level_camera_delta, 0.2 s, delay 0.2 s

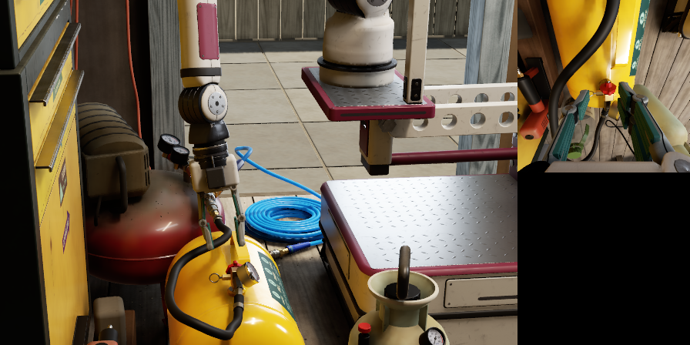R -60 655 1443, 15 97 -18, 98 -13 13, 44. Camera 1015, 0 34 94, 100 0 0

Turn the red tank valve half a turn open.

R500510498497501486500
